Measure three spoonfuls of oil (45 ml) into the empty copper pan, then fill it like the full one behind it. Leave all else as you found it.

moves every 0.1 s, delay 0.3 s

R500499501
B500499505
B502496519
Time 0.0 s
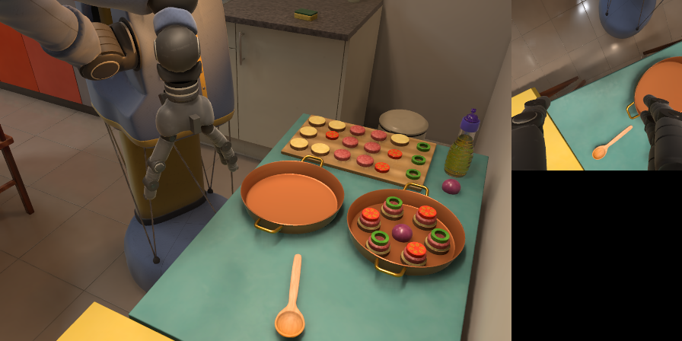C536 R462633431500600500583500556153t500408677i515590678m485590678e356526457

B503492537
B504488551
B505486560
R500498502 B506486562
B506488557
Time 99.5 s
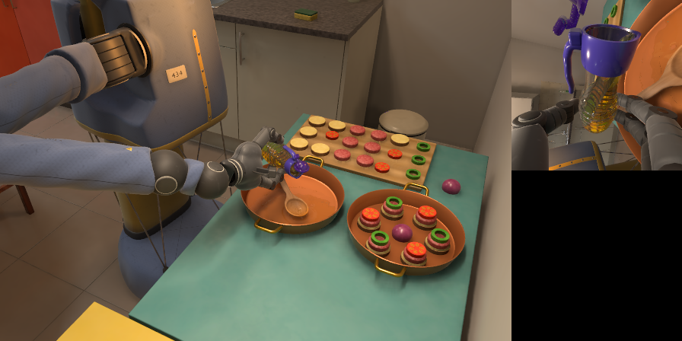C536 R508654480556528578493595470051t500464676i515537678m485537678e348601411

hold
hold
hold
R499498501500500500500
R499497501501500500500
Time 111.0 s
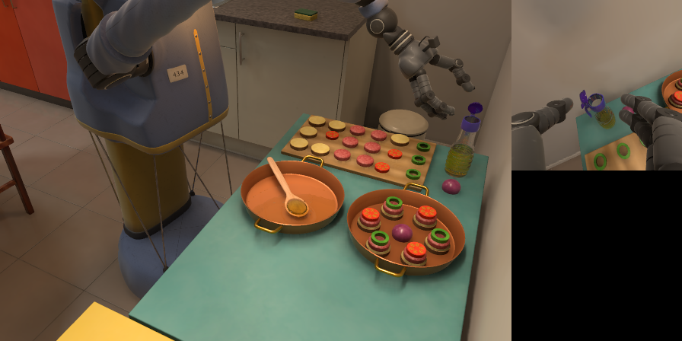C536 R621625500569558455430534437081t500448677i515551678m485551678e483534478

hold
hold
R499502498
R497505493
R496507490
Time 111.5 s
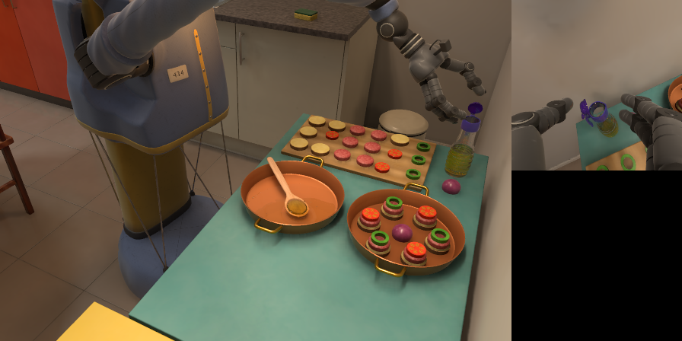C536 R626626497569557456430535437081t500448677i515551678m485551678e485536477

R496508489
R496509489
R496509489
R497509491
R497508494
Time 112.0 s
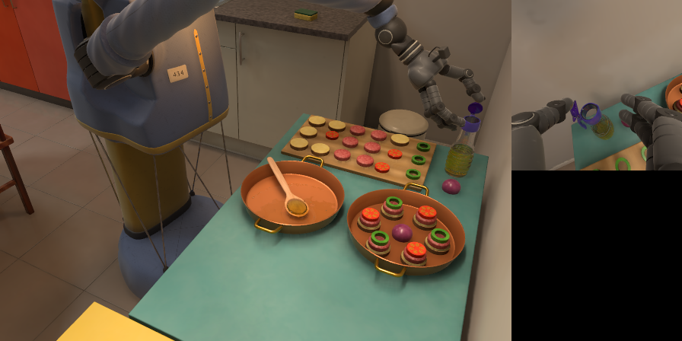C536 R624629492569557455431535437081t500448677i515551678m485551678e483538473

R498507497
R499506500
R499506501
R499507502e504503501
R500506501t500502500
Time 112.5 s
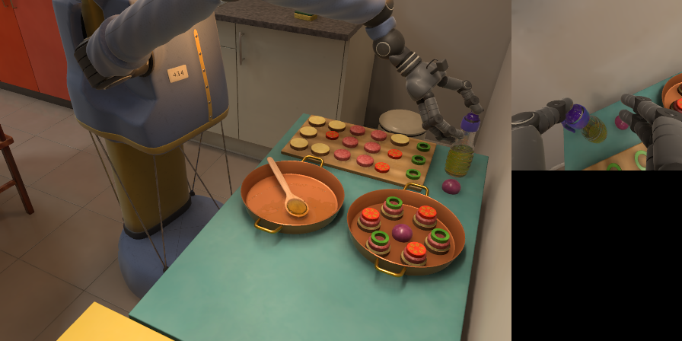C536 R623635487569557455431535437081t500447677i515551678m485551678e482541469

Rt500504500
R501505502499500502500
Rt500505500
Rt500505500
R500505502t500506500
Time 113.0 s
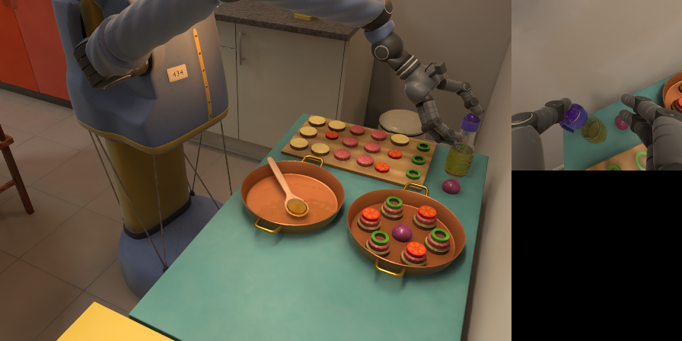C536 R623636487570556456431537438083t500445677i515551678m485551678e482541468

R500506502
Rt500506500
R500506502
Rt500507501
hold
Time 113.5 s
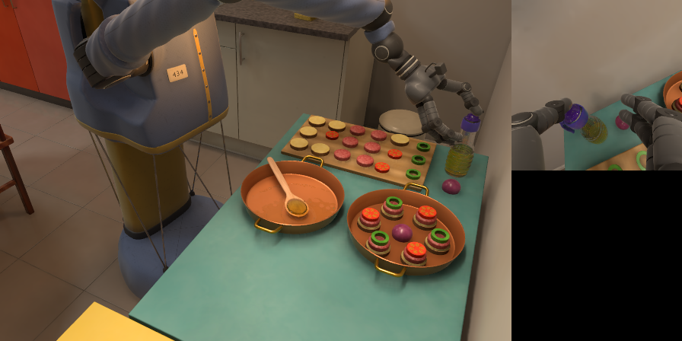C536 R623636487570556456431537438082t500446676i515551678m485551678e483541468

hold
R500507502t500507500
R500508502t500508500
R499509502
hold
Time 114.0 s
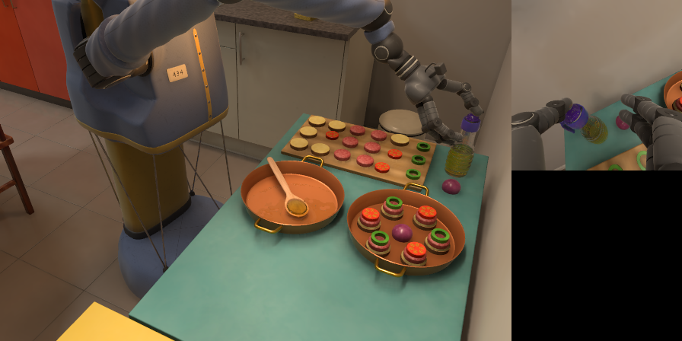C536 R623636487570556456431538438082t500447677i515551678m485551678e482541468

R500508502
Rt500509500
hold
R500509502t500509500
R500510502
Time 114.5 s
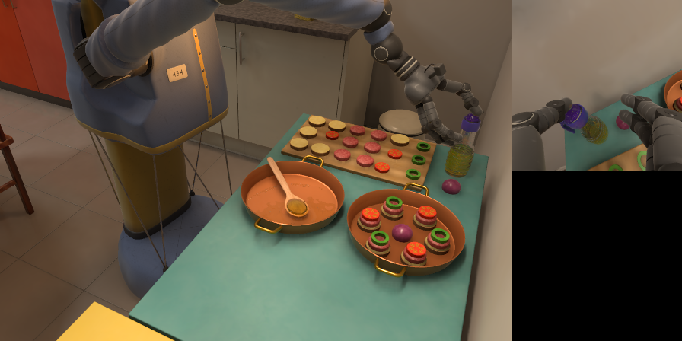C536 R623636487570556456431538439082t500446677i515551678m485551678e482541468

Rt500510500
hold
R499509503
hold
hold
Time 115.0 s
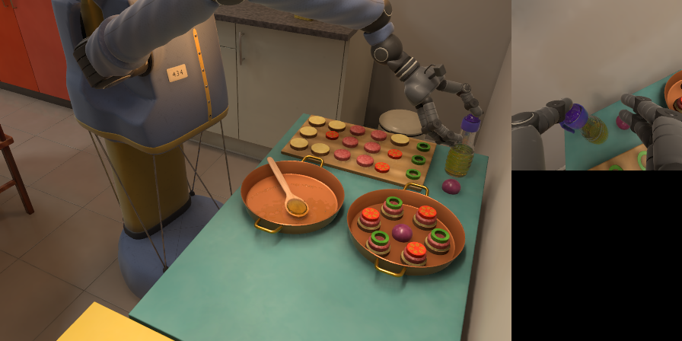C536 R623636487570556456431539439081t500447677i515551678m485551678e483542468

R498504503498499505500
R495497504499499506500t500510500
R486487505500500507500t500510499
R475480505502500509500
R461485501506501510500t500503500
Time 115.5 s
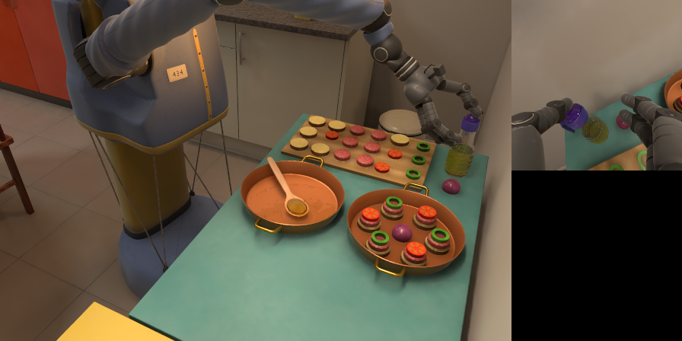C536 R622636488570557457431538439080t500448677i515551678m485551678e482541467

R451496497508502511500t500494501
R447506494509502512500t500492501e470495476
R448508495510501512500t500493500e469498475
R447508495510502512500e469501474
R447508494510502512500e470503474
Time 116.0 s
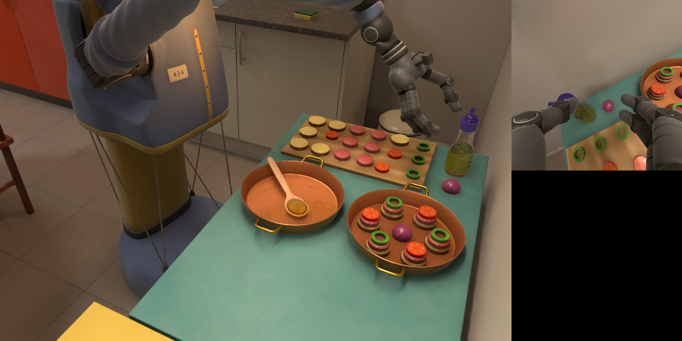C536 R606631488561569461425534443073t500455677i515550678m485551678e471535462

R448509494510502512500e470505474
R448509494510502512500e470507475
R447509494510502512500e469508476
R447509494510502512500e468509476
R447509494510502512500e469510476
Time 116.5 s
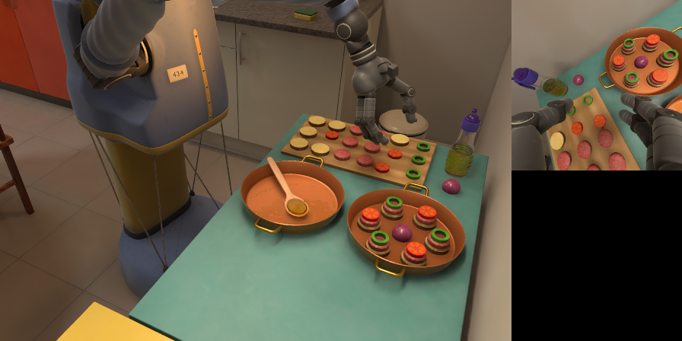C536 R577637484544586474418527450080t500448677i515550678m485551678e454535448

R448509494510502512500e469511477
R448509494510502512500e468512478
R447509494510502512500e468514479
R447509494510502512500e466505486
R448510495510501512500e466498492
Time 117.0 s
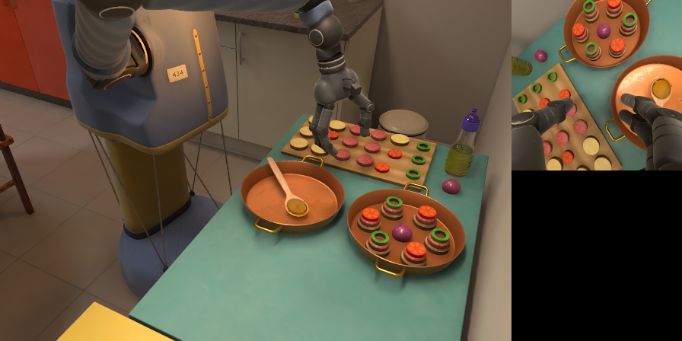C536 R548643481525596489411518458080t500448677i515550678m485551678e436539436

R453510496510501511500e471503491
R460512496509502510500
R473517496507501509500
R485520498505501507500
R494518501503501505500
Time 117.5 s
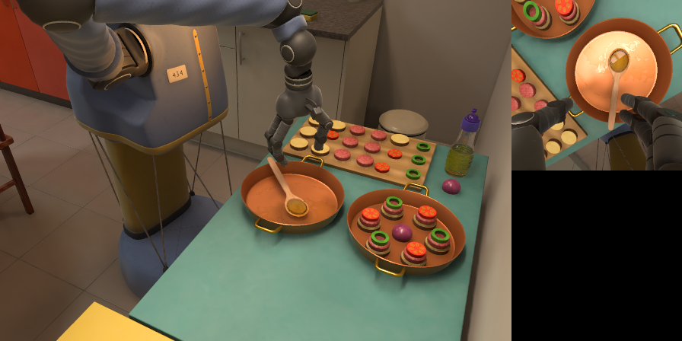C536 R520649478506600507408508462080t500448677i515550678m485551678e417541428

R498513501502500503500
R499506501501500502500
hold
hold
R500503502t500503500i500498500m500498500
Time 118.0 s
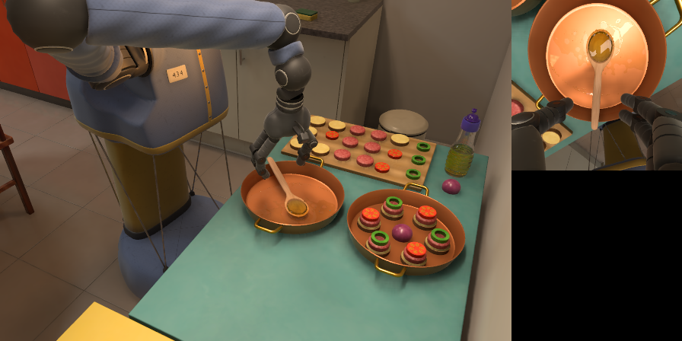C536 R512659477495599515407501464080t500448677i515550678m485551678e416548424

R499508503t500511500i500489500m500489500
R498513504t500512500i500488500m500488500
R498515504t500512500i500488500m500488500e502508496
R498514504t500512500i500488500m500488500e502507497
R499511504t500512500i500487500m500488500
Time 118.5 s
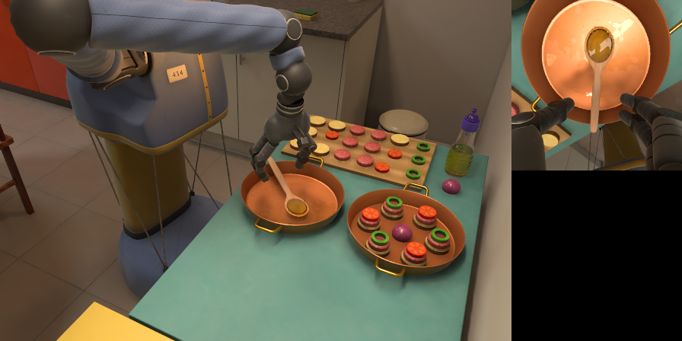C536 R511661477494599516406500465073t500452677i515547678m485547678e417549423

R499508503t500502499i500498499m500498499
R499506503t500507498i500494498m500494498
R499503502t500501500i500499500m500499500
Rt500507499i500494499m500495499
Rt500510498i500492499m500492499
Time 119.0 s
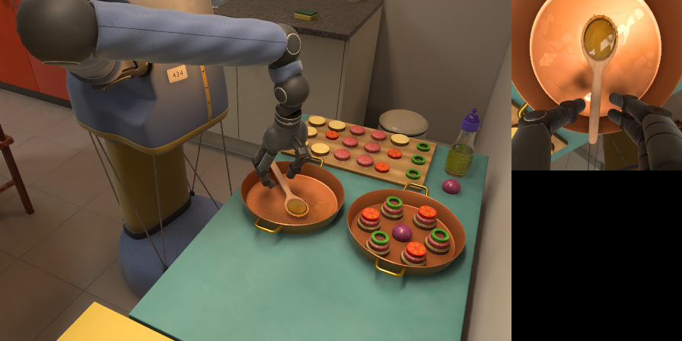C536 R510668478494599516406500465038t500469677i515530678m485530678e419552422

Rt500501501i500498501m500498501
Rt500500501i500499501m500500501
Rt500498502m500501501
Rt500503500i500495500m500496500
Rt500504500
